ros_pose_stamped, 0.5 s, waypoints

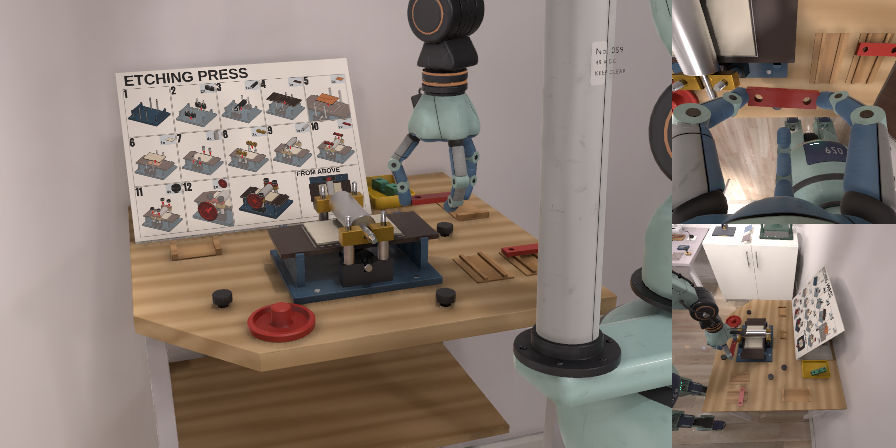R 329 138 137, 0 -1 -100, -52 -85 1, 66, tips 0 -51 147, 39 26 147, -22 12 143. Base. Camera -558 561 482, 89 -27 -36, -30 -95 -2
pose: {position: {x: 0.3286, y: 0.1382, z: 0.1374}, orientation: {x: 0.962, y: -0.272, z: 0.001, w: 0.007}}
gripper: {position: 0.0656}
thumb: {thumb_x: 0.0000, thumb_y: -0.0508, thumb_z: 0.1466}
index: {index_x: 0.0386, index_y: 0.0260, index_z: 0.1467}
middle: {middle_x: -0.0218, middle_y: 0.0125, middle_z: 0.1429}
base: {forward: 0.0000, left: 0.0000, turn_left: 0.000}

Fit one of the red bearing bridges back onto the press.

pose: {position: {x: 0.3352, y: 0.2355, z: 0.1452}, orientation: {x: 0.962, y: -0.272, z: -0.002, w: 0.003}}
gripper: {position: 0.0510}
thumb: {thumb_x: 0.0000, thumb_y: -0.0355, thumb_z: 0.1447}
index: {index_x: 0.0276, index_y: 0.0050, index_z: 0.1427}
middle: {middle_x: -0.0210, middle_y: 0.0119, middle_z: 0.1426}
base: {forward: -0.0001, left: -0.0001, turn_left: 0.000}
